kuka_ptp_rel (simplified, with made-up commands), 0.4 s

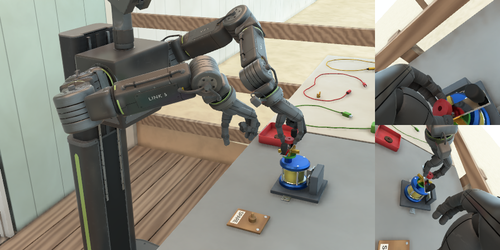R joints 106 50 -89 85 116 -70 -27, 563 -192 234, 0 0 -100, 47 88 0, 50, tips 12 8 105, 19 70 106, 5 70 106, -9 34 55, -18 33 50. L joints 119 7 -121 80 85 -70 94, 611 16 156, 0 0 -100, -93 -36 0, 18, tips 14 -24 104, 19 -55 105, 5 -55 105, -9 -36 47, -18 -35 43. Torso joints 666. Base. Camera 1043 -1106 720, -52 76 -40, 83 55 -3

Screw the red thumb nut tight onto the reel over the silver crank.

R: PTP_REL {A1 0.00, A2 0.05, A3 0.01, A4 0.03, A5 0.01, A6 0.00, A7 -0.01}
R: GRIP(49.6)
L: PTP_REL {A1 -0.36, A2 1.81, A3 0.51, A4 1.69, A5 -1.52, A6 3.08, A7 -4.34}
L: GRIP(3.4)
